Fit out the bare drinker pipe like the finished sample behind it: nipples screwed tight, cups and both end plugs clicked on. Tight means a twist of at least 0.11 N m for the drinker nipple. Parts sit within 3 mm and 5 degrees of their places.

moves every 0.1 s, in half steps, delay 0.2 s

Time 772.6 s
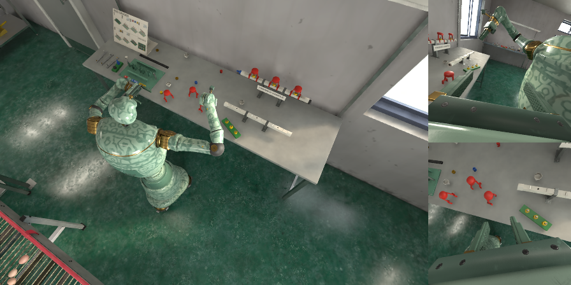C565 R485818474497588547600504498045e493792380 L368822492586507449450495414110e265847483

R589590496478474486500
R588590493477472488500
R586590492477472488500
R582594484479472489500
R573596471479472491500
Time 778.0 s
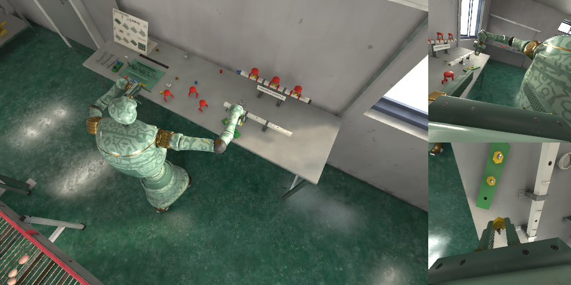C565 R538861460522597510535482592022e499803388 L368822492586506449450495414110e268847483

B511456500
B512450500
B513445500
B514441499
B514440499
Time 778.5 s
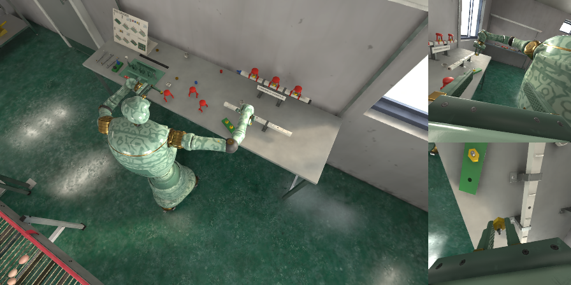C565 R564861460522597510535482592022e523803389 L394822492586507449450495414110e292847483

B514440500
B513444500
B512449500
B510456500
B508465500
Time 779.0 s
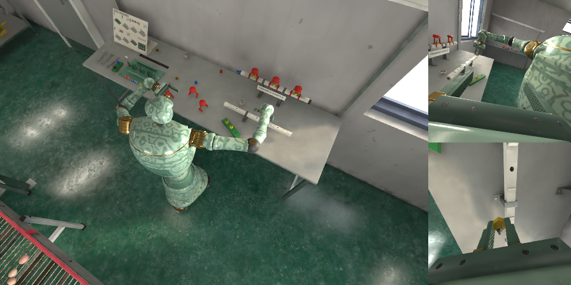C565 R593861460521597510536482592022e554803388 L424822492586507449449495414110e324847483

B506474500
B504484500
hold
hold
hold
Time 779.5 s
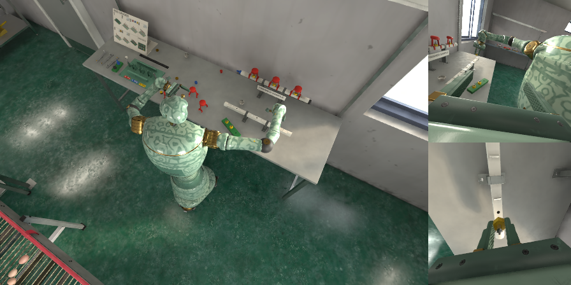C565 R609862460521597510536482592022e567803389 L439822492586507449449494414110e336847483

hold
hold
hold
hold
R504506501492482509500
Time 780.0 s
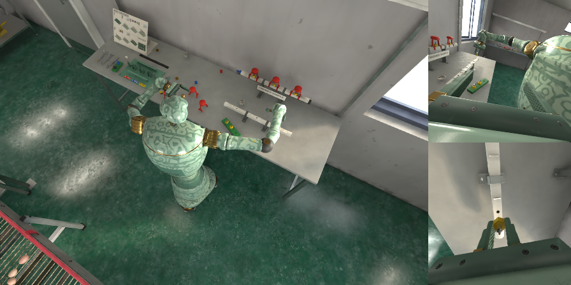C565 R608861460521597510536482592022e567803389 L438822492586507449449495414110e336847483

R514516500486466517500
R516526501483460522500
R512522500484460521500
R505514503487470516500
R503506502492482509500
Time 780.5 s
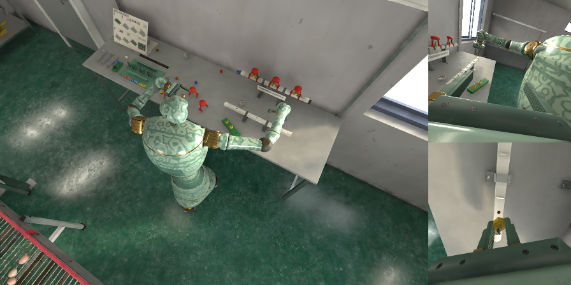C565 R611865460507600505514494599022e567817399 L438822492586507449449495414110e336847483

R502504501497490505500
R501502498499494502500e503492507
hold
R501498498500500500500
hold
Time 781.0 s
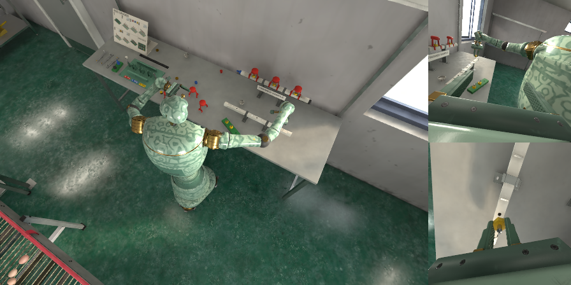C565 R611867461500600501501499600022e567817404 L438822492586507449449495414110e336847483

hold
hold
R498518499
R500536500
R500538500e501506503
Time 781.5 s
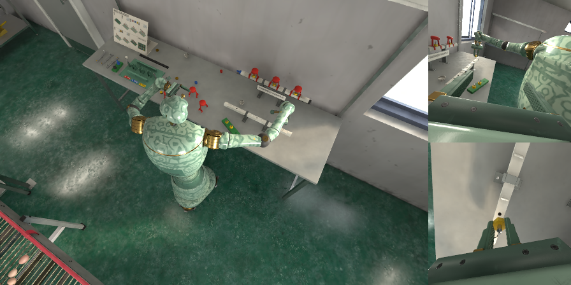C565 R611870461500600501501499600022e566818404 L438822492586507449449495414110e336847483

R500530500
R500522500
R498518499
R498514499
R501510498
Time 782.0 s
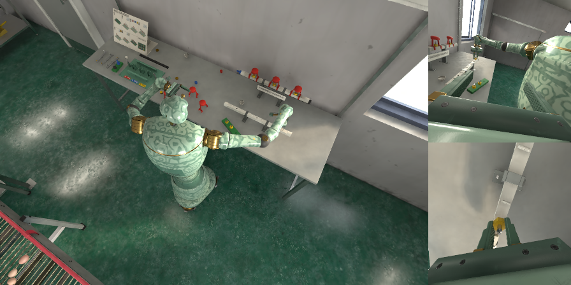C565 R611876461500600501501499600022e566820404 L438822492586507449449495414110e336847483

hold
hold
hold
R498500499500526500500
R498500499500556500500
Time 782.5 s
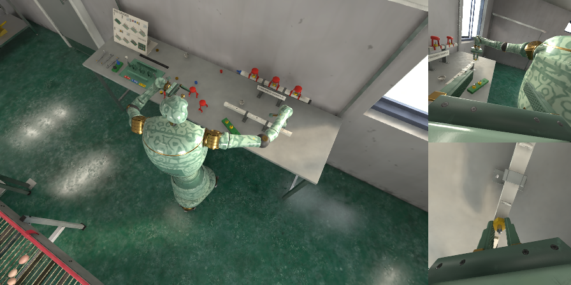C565 R611877461500600501501499600022e566820404 L438822492586507449449495414110e336847483

R498500499500586500500
R498500499502604501500
R498500499502614501500
R498500499500616500500
R498500499501618498500e497516501
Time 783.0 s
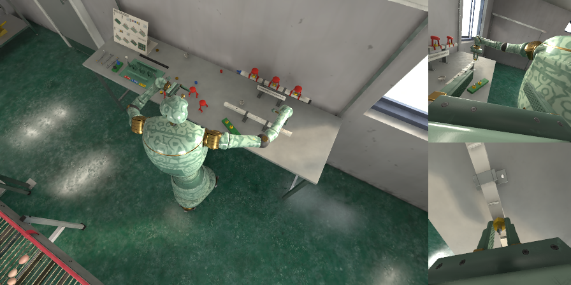C565 R611878461499600501571500570022e566821404 L438822493586507449449495414110e336847483

R498500499501618498500
R498500499501616498500
R498500499501618498500
R498500499501618498500e501498498
R498500499501618498500
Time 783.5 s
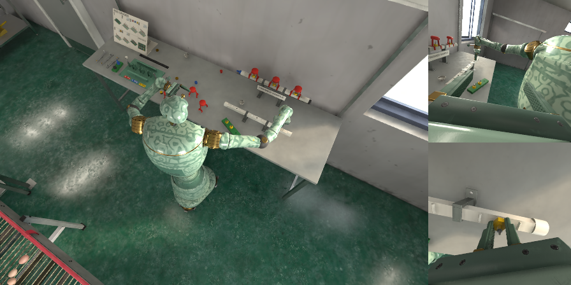C565 R611878461499600501592501461022e565824405 L438822493586507449449495414110e336847483

R498500499501618498500e503496499
R498500499501618498500
R498500499501618498500
R498500499500618500500e498500499
R498500499500616500500
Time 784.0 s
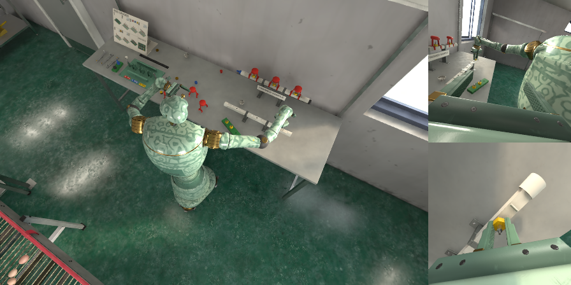C565 R611878461500600501510501401022e565824404 L438822493586507449449495414110e336847483

R498500499500618500500e500496500
R498500499500618500500
R498500499501616498500e501498498
R498500499501616498500
R498500499501618498500e501498498
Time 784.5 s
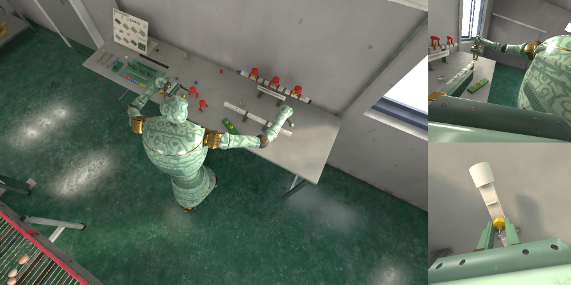C565 R611878461500600501424500435022e565824405 L438822492586507449449495414110e336847483

R498500499500618500500
R498500499502616501500e500498500
R498500499503608499500
R499500497501594498500
R498500499500574500500
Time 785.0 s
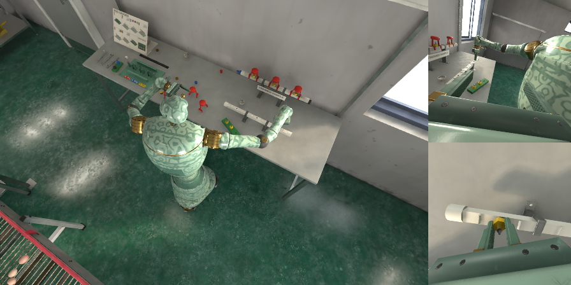C565 R611878461500600501409499541022e565824405 L438822493586507449449495414110e336847483

R498500499500552500500
R498500499500528500500
hold
hold
R499500497500500500513
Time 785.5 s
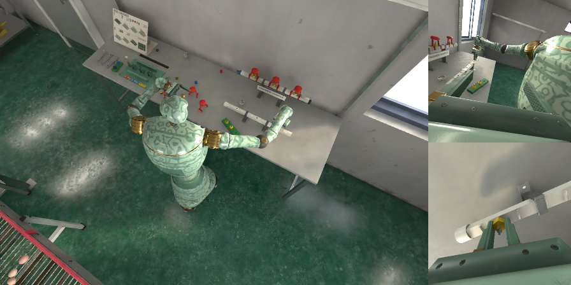C565 R611878461499600501427499568022e565825405 L438822492586507449449495414110e336847483

hold
hold
R500498500
R500498500500494500500
R500498500500474500500
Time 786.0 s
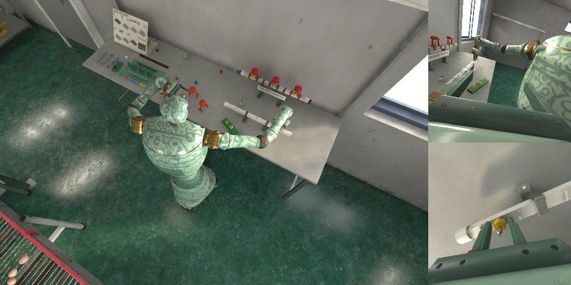C565 R611878461499600501427499569035e565825405 L438822492586507449449495414110e336847483

R500496500500448500500
R498498499500418500500
R498498499500398500500
R499498502500388500500
R500498500499388502500
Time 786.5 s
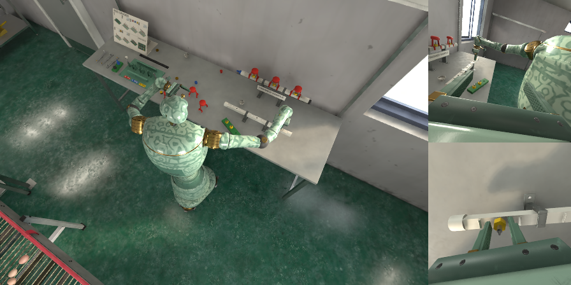C565 R611878461500600501402500519035e565823404 L438822492586507449449495414110e336847483

R500500500499388502500
R498500499500386500500
R498498499500386500500
R500498500500386500500
R500498500500388500500
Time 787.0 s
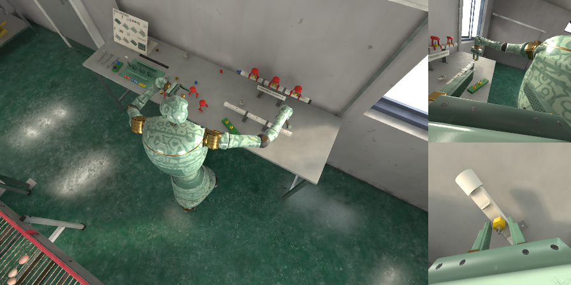C565 R611878461500600501433500425035e566820404 L438822492586507449449495414110e336847483

R500500500500386500500
R501500498500388500500
R499500497500386500500
R498498499500386500500
R498498499499386502500
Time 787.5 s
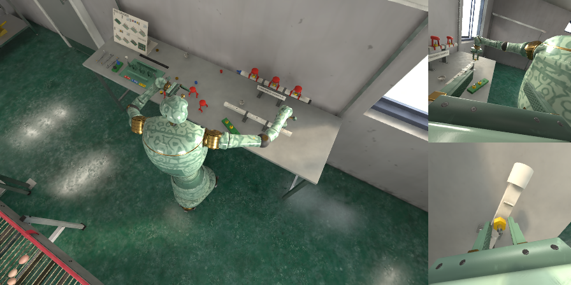C565 R611878461500600501530501405035e566818403 L438822492586507449449495414110e336847483

R500498500499388502500
R500500500500386500500
R500500500500386500500
R499498497500386500500
R500498500500386500500
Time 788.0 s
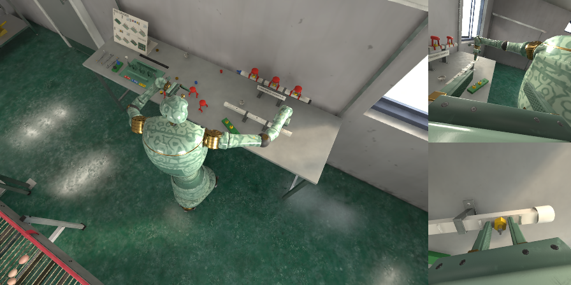C565 R611878461500600501597500478035e567817404 L438822492586507449449495414110e336847483

R500498500500388500500
R498500499499386502500
R498500499499388502500
R500500500500400500500
R500498500500416500500
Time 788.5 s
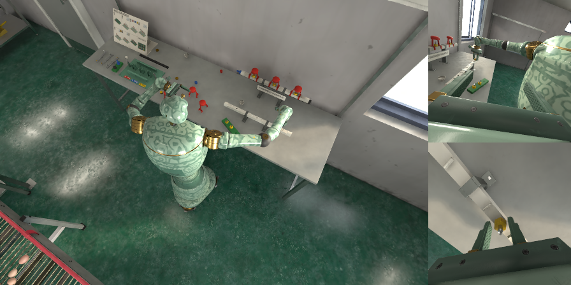C565 R611878461499600501569500572035e567816404 L438822492586507449449495414110e336847483

R501498498500436500500
R501500498500454500484
R500500500500474500500
R498498499
hold
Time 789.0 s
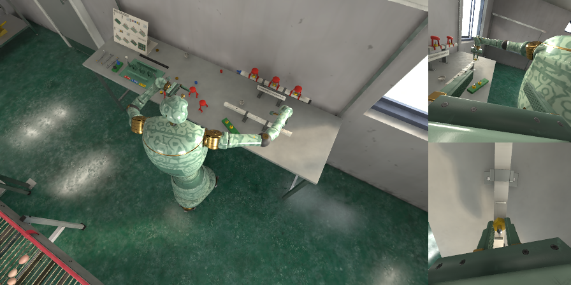C565 R611878461500600501522499598022e567815404 L438822492586507449449495414110e336847483

R498498499500506500496
R498498499500526500500
R498498499500552500500
R498498499500580500500
R498498499500600500500
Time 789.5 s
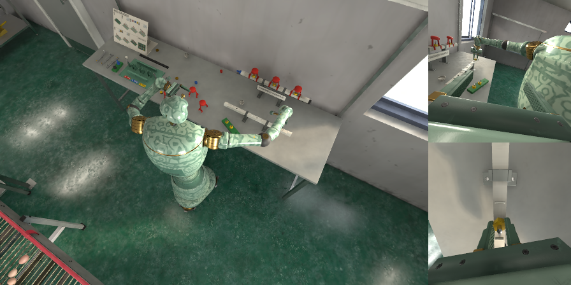C565 R611878461500600501547499588022e567816404 L438822492586507449449495414110e336847483

R498498499500610500500
R498498499500612500500
R498498499501612498500
R498498499501614498500
R498498499501614498500
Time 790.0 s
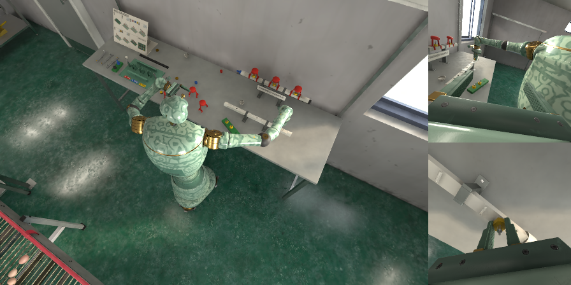C565 R611878461499600501598500519022e567817404 L438822492586507449449495414110e336847483

R498498499501612498500
R498498499501612498500
R498498499500614500500
R498498499500612500500
R498498499501614498500
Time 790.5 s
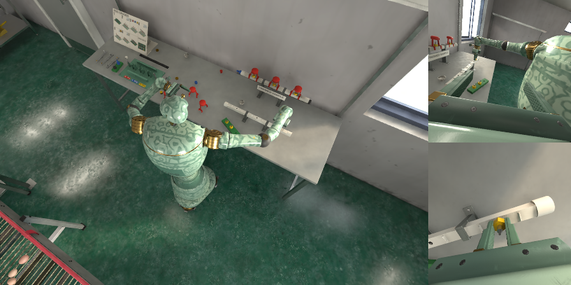C565 R611878461499600501559501419022e566818404 L438822492586507449449495414110e336847483

R498498499501614498500e500512500
R498498499500614500500
R498498499500614500500
R497498501501612498500
R498498499501612498500
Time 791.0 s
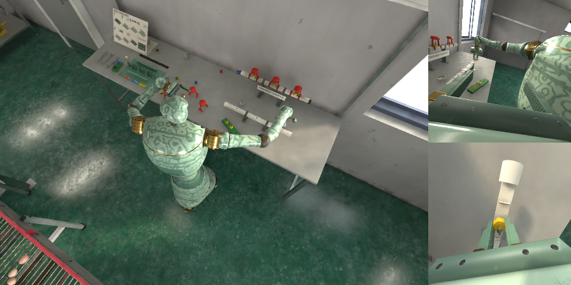C565 R611878461499600501470501405022e566820404 L438822492586507449449495414110e336847483

R498498499500612500500
R498498499500614500500
R498498499501612498500
R498498499501614498500
R498498499501610498500
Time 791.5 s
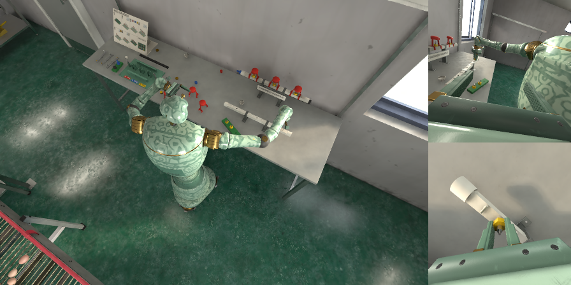C565 R611878461499600501401500486022e566822404 L438822493586507449449495414110e336847483

R498498499501602498500
R498498499501592498500
R498498499500572500500
R498498499500552500500
R498498499500528500500
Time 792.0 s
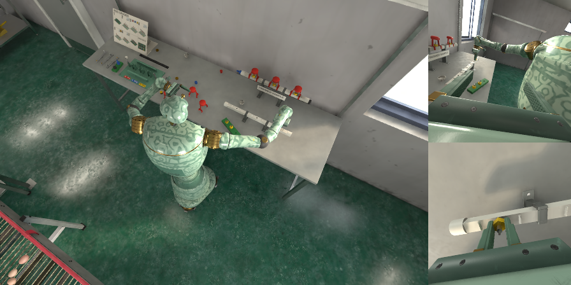C565 R611878461499600501419499559022e565824405 L438822493586507449449495414110e336847483

hold
hold
R498498499500500500513
hold
hold
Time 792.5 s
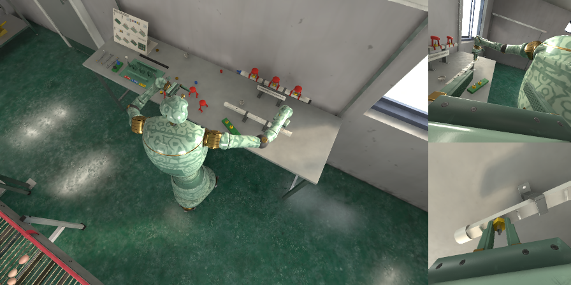C565 R611878461499600501427499568035e565824405 L438822492586507449449495414110e336847483

R500498500
R500498500500494500500
R500498500500472500500
R500498500500446500500
R498500499500416500500
R498500499500392500500
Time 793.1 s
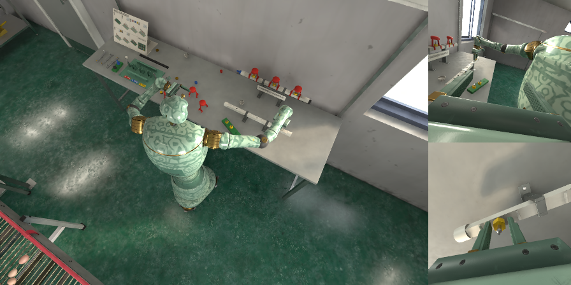C565 R611878461499600501419499558035e565823405 L438822492586507449449495414110e336847483

R501498498500384500500
R501498498500382500500
R498500499500382500500
R498500499500380500500
R500498500499380502500
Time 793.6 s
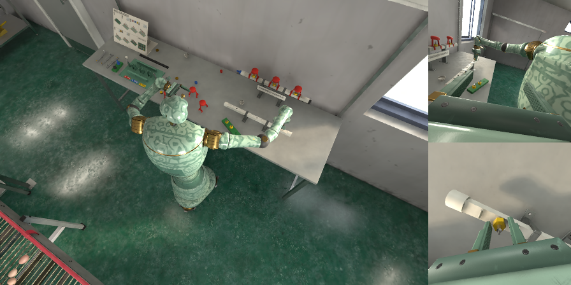C565 R611878461500600501407500464035e566821404 L438822492586507449449495414110e336847483

R500498500498382499500
R500500500500380500500
R499500497500380500500
R500498500500380500500
R500498500500380500500
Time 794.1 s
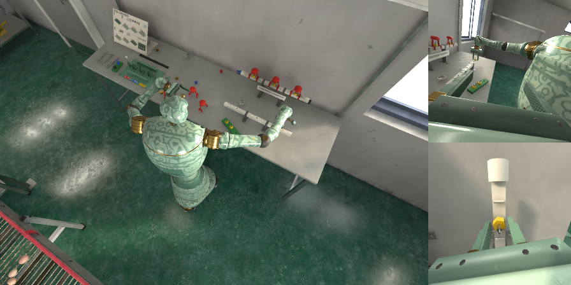C565 R611878461500600501489501401035e566819404 L438822492586507449449495414110e336847483

R500498500499380502500
R499500497499380502500
R498500499500380500500
R498498499500384500500
R500498500500396500500
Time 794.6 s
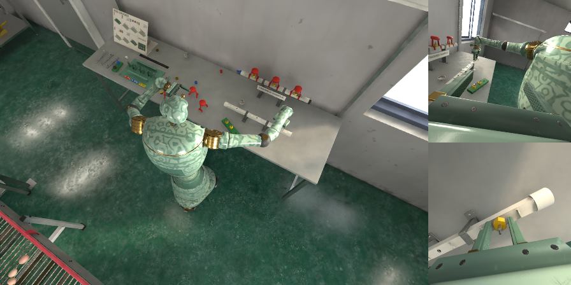C565 R611878461499600501583501444035e567817404 L438822492586507449449495414110e336847483

R500500500500412500500
R500500500500432500500
R498498499500452500484
R500498500500474500500
hold
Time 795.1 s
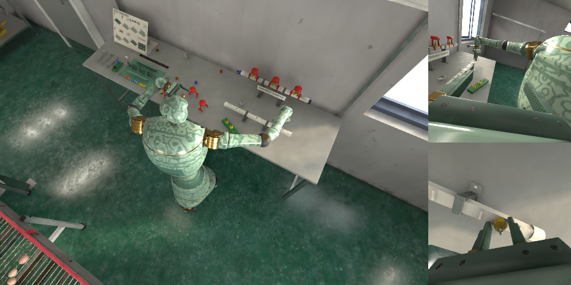C565 R611878461500600501597500525030e567816403 L438822492586507449449495414110e336847483

hold
R498498499500504500500
R498498499500526500496
R498498499502554501500
R497500501502584501500
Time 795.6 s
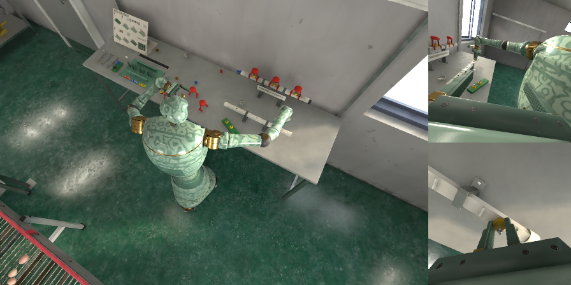C565 R611878461500600501597500522022e567816404 L438822492586507449449495414110e336847483

R497500501500606500500
R497498501500616500500
R497498501502618501500
R498498499501618498500
R498498499501618498500e500510500
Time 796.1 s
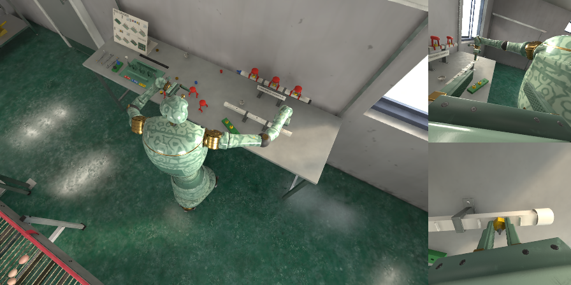C565 R611878461500600501583501444022e567817404 L438822492586507449449495414110e336847483

R498498499501618498500
R498498499501618498500
R497498501501618498500
R498498499501618498500
R498498499501618498500
